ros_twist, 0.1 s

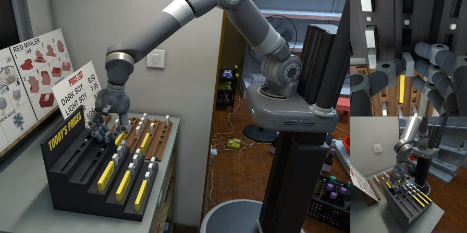R 702 198 1004, 21 -4 -98, 97 -13 21, 15, tips 0 -19 176, 30 17 178, 0 19 178, -30 17 178. Base. Camera 478 1088 1541, -1 -89 -46, -100 -1 4

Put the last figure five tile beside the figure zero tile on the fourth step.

twist: {linear: {x: 0.000, y: 0.000, z: 0.000}, angular: {x: 0.00, y: 0.00, z: 0.00}}
gripper: {position: 0.017}
thumb: {thumb_x: 0.000, thumb_y: 0.000, thumb_z: 0.000}
index: {index_x: 0.000, index_y: 0.000, index_z: 0.000}
middle: {middle_x: 0.000, middle_y: 0.000, middle_z: 0.000}
ring: {ring_x: 0.000, ring_y: 0.000, ring_z: 0.000}
cmd_vel: {linear: {x: 0.000, y: 0.000}, angular: {z: 0.00}}
